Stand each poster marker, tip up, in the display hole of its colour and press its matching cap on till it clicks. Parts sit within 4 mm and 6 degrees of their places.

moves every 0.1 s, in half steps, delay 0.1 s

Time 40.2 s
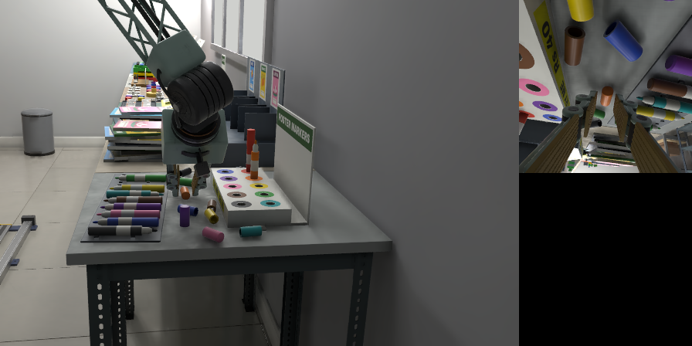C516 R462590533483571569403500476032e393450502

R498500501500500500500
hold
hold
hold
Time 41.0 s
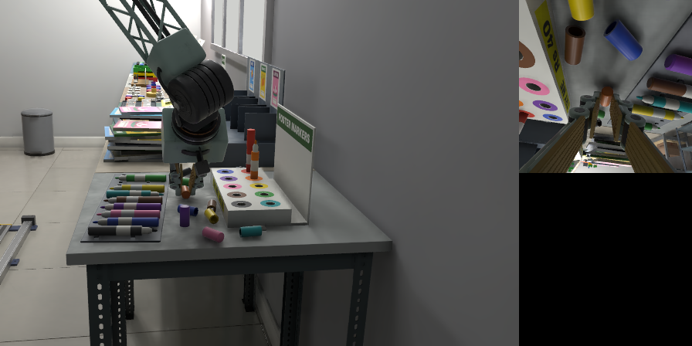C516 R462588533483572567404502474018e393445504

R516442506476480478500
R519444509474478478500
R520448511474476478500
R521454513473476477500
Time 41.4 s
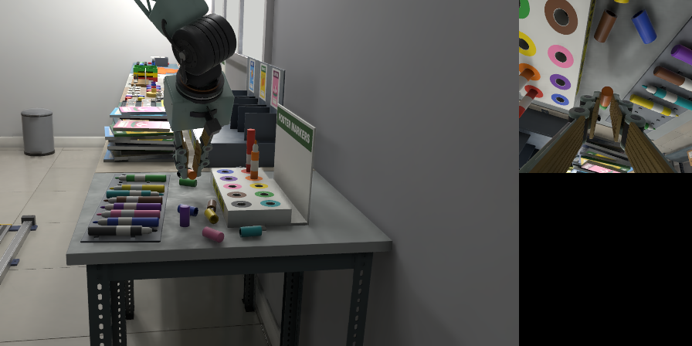C516 R465576535487584553409511460018e389426515

R521458515473478477500
R521462515475480476500
R520466518475478476500
R520470518475478476500
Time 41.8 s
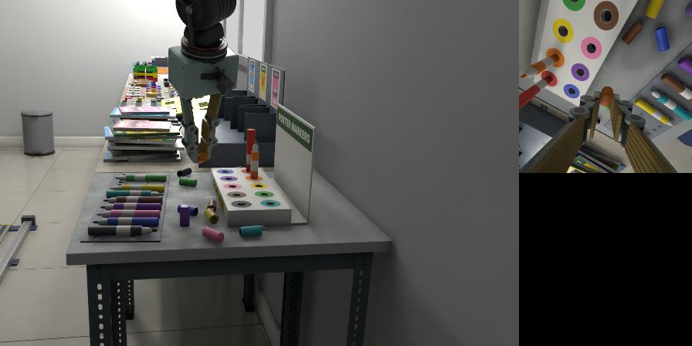C516 R469568538495593536420518443018e384410526

R521474519474478474500
R521474519476478473500
R520474518476480473500
R522478517477480475500
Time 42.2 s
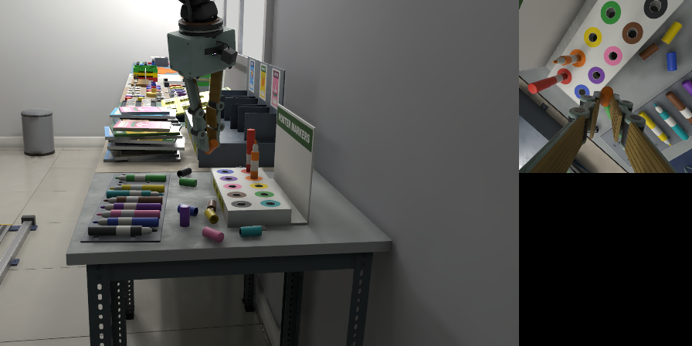C516 R473563541507597522432521430018e380401534

R523482519477478475500
R525484518477478475500
R524484516479478474500
R523486514480476473500
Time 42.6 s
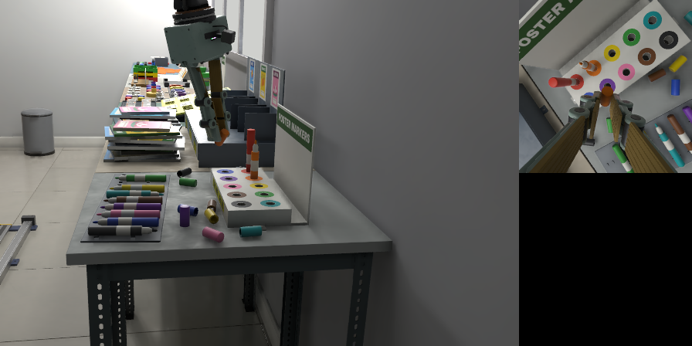C516 R479558545524597507450519415018e375392545

R524488512480476473500
R524488510480476473500
R525492507482476473500
R525492503484476472500
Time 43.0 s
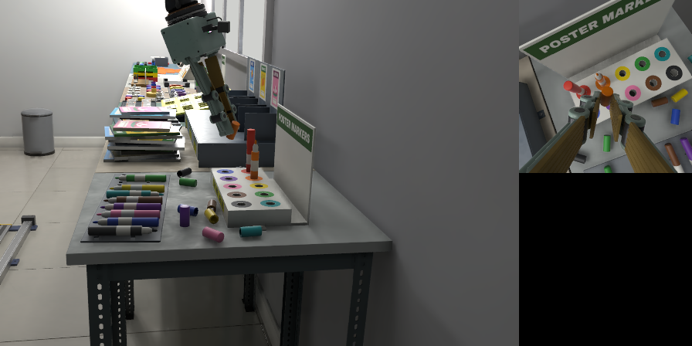C516 R484556548542591500470514406018e372388550

R524494501485474474500
R525496503487472473500
R524500501487472473500
R524506501489472474500
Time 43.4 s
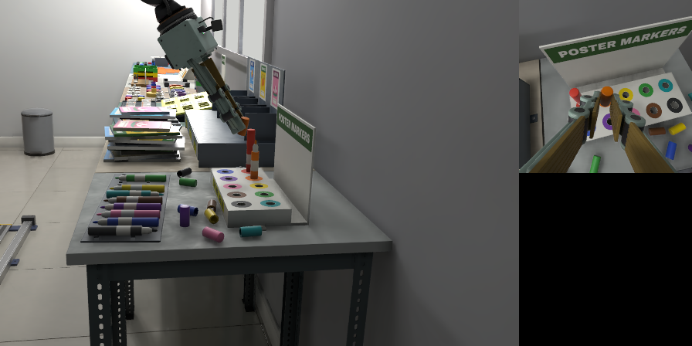C516 R489554548558581500491507401018e373389549

R523508499490474476500
R519512499494480481500
R514512498496486486500
hold
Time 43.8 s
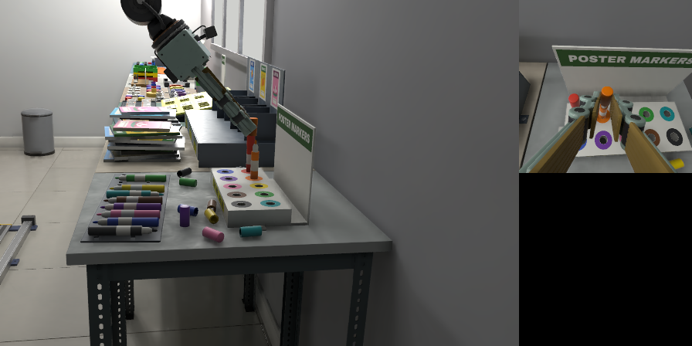C516 R494556548569572506508501400018e376394546

R502504499499498498500
hold
hold
R501510497
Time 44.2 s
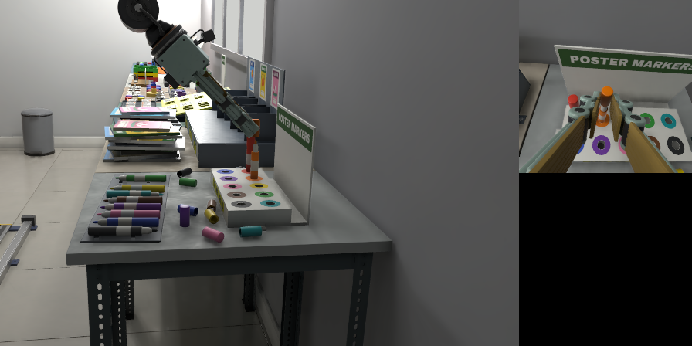C516 R494557548570571507510500400018e376394545

R501520497
R501528497
R500528500
R500526500
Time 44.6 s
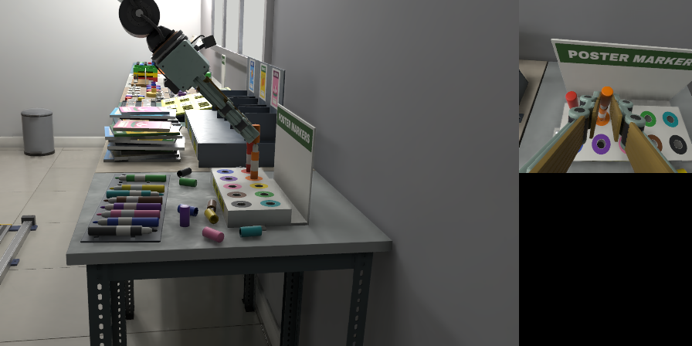C516 R494561548570571507510500400018e379398545

R500526500
R500522500
R500516500
R500512500
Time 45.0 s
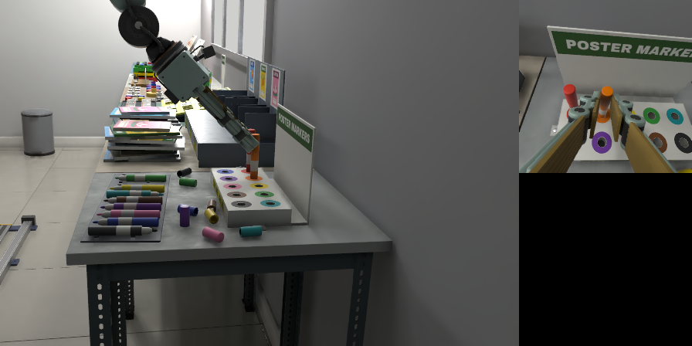C516 R495565548571570507510500400018e381401545

R500514500
hold
hold
R500508500501500502510
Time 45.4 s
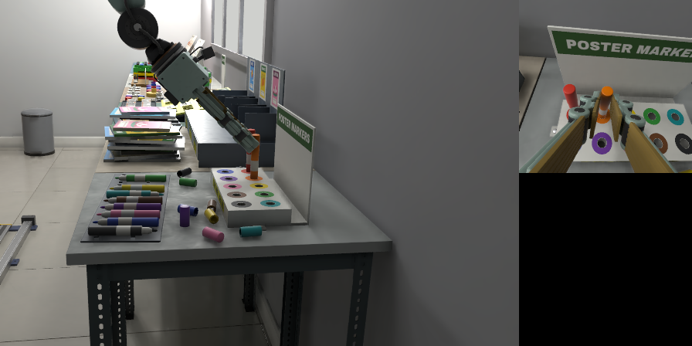C516 R495565548571570507510500400018e381401545

R500502500499500503514
hold
R500494500
R499498498501500502500
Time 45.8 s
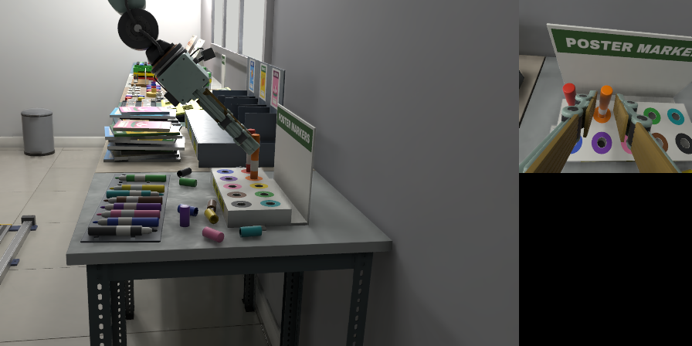C516 R494566548571570507510499400032e381401545

R496500500
R480502498
R462508498
R441512498
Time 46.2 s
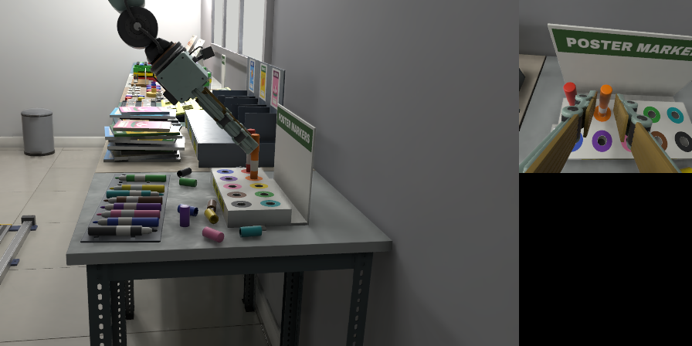C516 R492566548570571507510500400032e380400544

R426516505
R411522509
R401526513501498502500
R394528516
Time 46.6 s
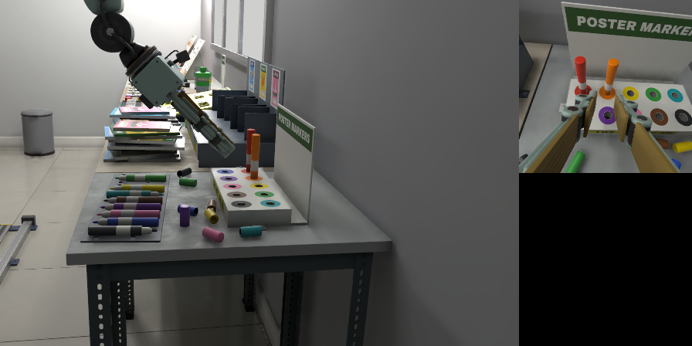C516 R475569549571570507510500400032e379397545

R390528517
R389530520501498502500
R392530521
R395528519
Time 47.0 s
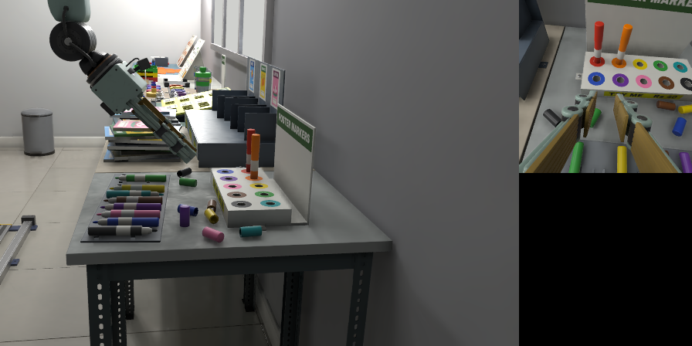C516 R453575552571570508511500401032e379398546

R404526518501498502500
R416522517
R429520516
R449516512
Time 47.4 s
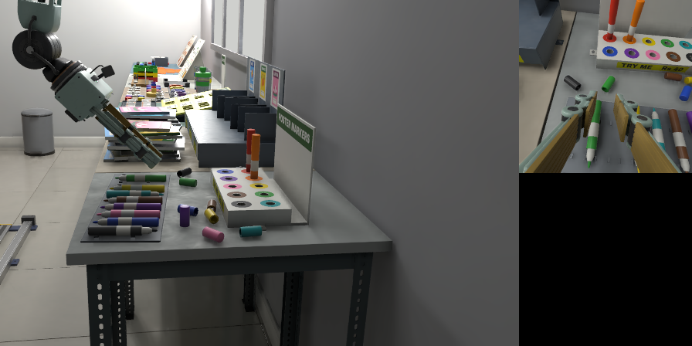C516 R433579556571570508511500401032e382403549

R466512507
R484506502500498500500
hold
hold
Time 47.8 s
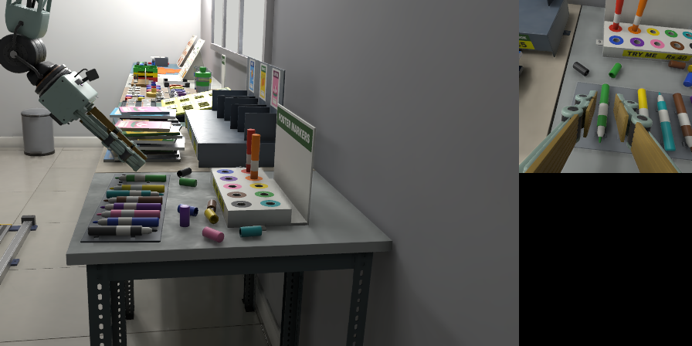C516 R427581557571570509512500401032e383405549

hold
R501514502
R501528502
R503536501
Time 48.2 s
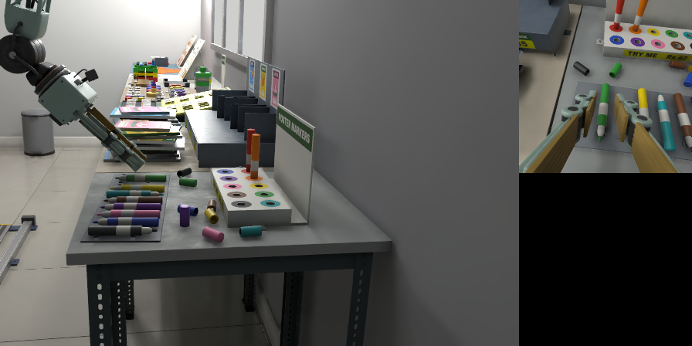C516 R427583557570570509512500401032e385408549

R500532500
R500520500
R500510500
R500502500
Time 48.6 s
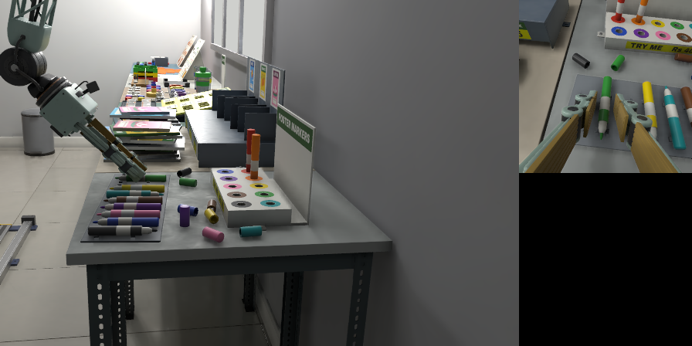C516 R427589557571570509512500401032e388413549

R500502500499500503468
hold
R500498500500500500500
hold
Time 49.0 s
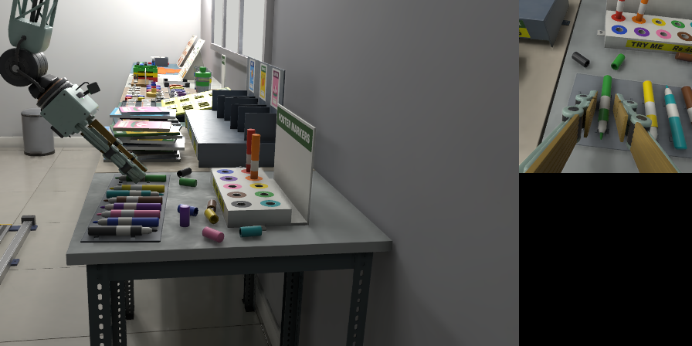C516 R427589557570571509512500401019e388412550

hold
hold
R500498500
R503480501504508505500
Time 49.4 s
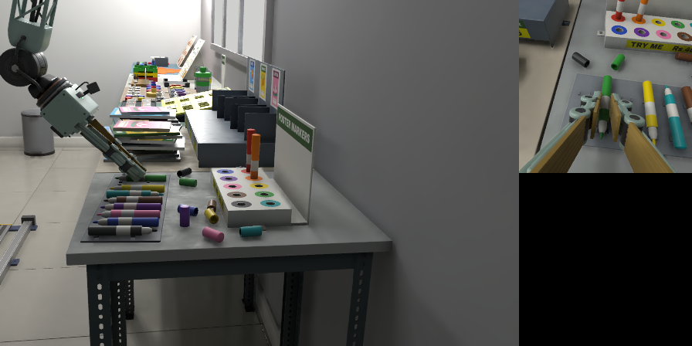C516 R427589557570571509512500401016e387412549

R508462503508516510500
R512448504511524515500
R520444502512528519500
R527448502514532522500
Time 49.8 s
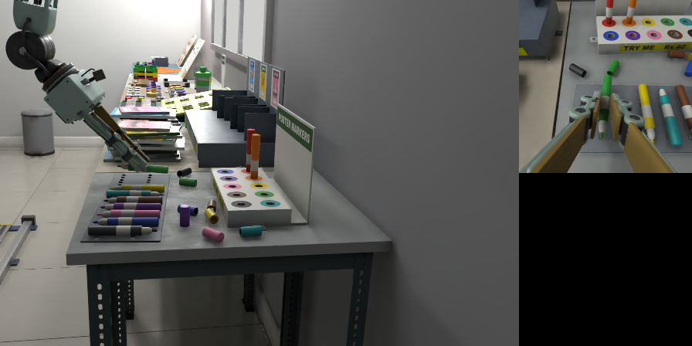C516 R430579558565576504497509400016e379397554

R532452500514532522500
R539458499515532522500
R540460497515530520500
R545464494515530520500
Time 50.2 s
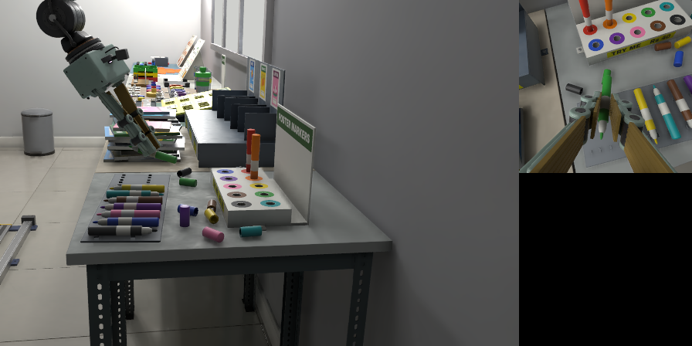C516 R438570557553585500472517405016e368383557

R549468493515530520500
R548474491514528518500
R544480486513526516500
R548482485514524514500
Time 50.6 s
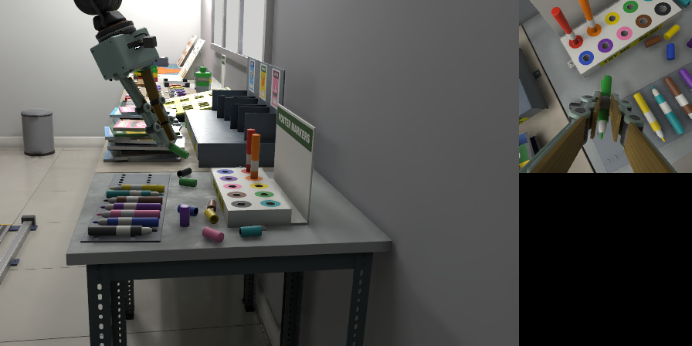C516 R447565555540592499450521416016e365379555

R554484484519524514500
R559482480521526515500
R564482478524526516500
R563488474526526515500
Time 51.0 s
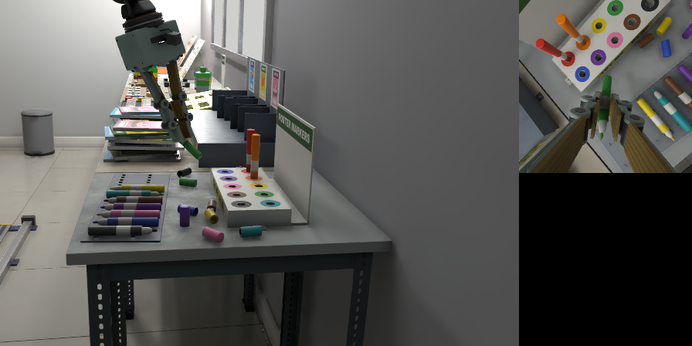C516 R459561551529596506433524430016e368383548

R563494470527526513500
R562496466529526512500
R561500460529526512500
R560504456529524512500
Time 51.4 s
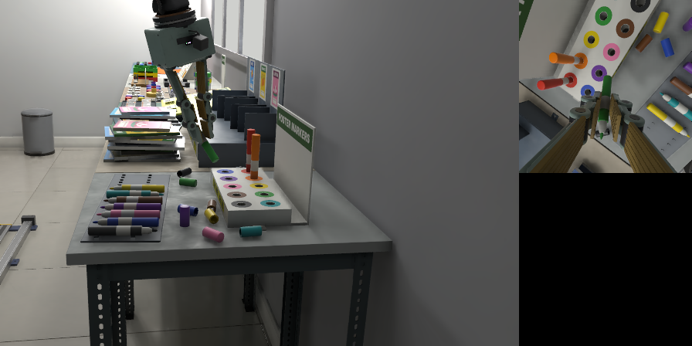C516 R472560543519596519418526449016e375393537

R558504457528524510500
R557506455528526510500
R557508455529526512500
R554512454531526511500
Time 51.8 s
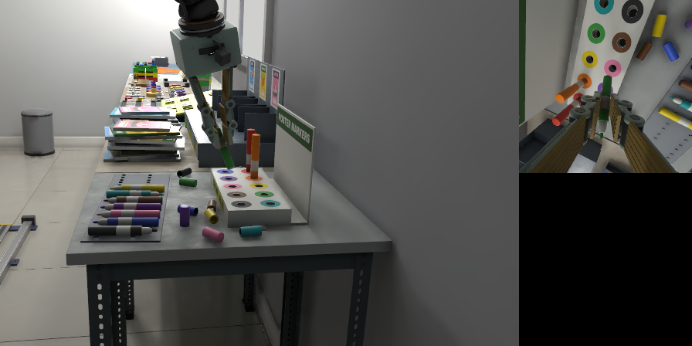C516 R483561534514593534408524470016e382407524

R553512454531526511500
R551514455531526511500
R548514459529526512500
R544516460529528512500
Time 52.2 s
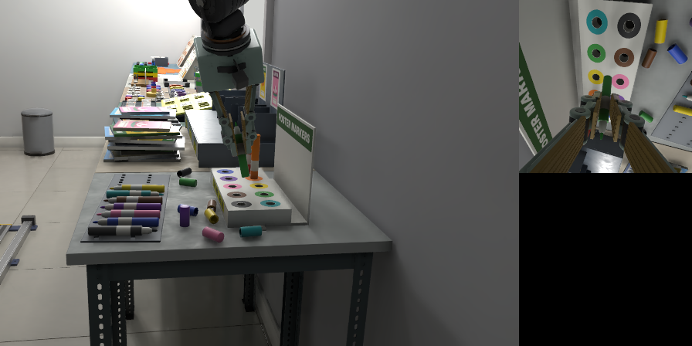C516 R494563525511586549402517491016e388427510

R540514462529528512500
R537516465531526511500
R533520469531526511500
R526518474527524508500
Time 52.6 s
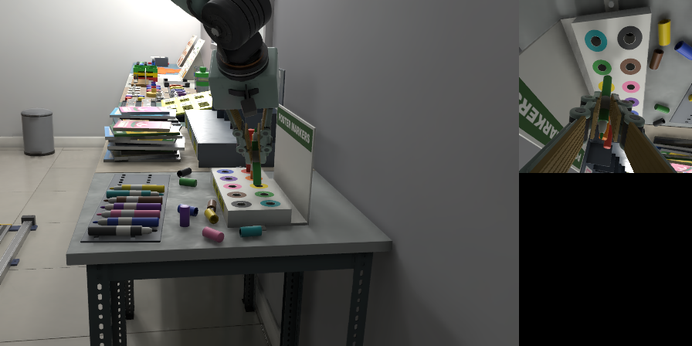C516 R501565517512577563401505512016e392447499

R521516478520518507500
R515512485512510504500
hold
hold
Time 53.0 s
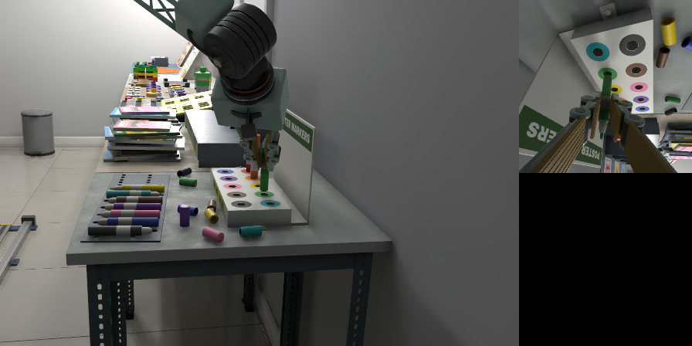C516 R505568514514571569402500520016e392459494

R500500500499502498500
hold
hold
R500502500
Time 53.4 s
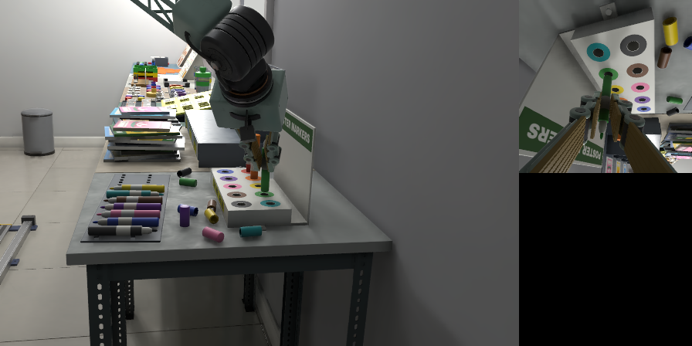C516 R505568514515571569402501521016e392457494

R502504499501500502500
R502508499
R502510499
R498512501
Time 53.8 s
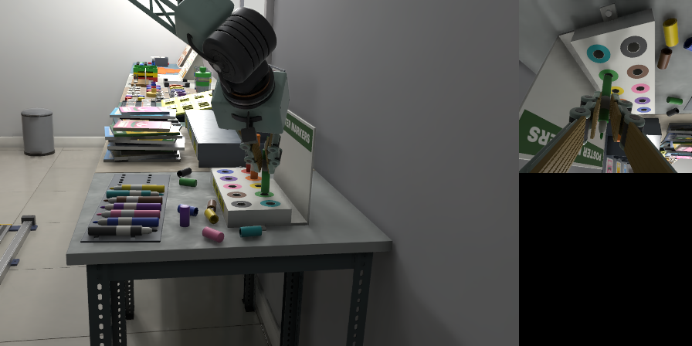C516 R505569514514571569402500521016e393460494

R498512501
R500512500
R502512499
R500512500
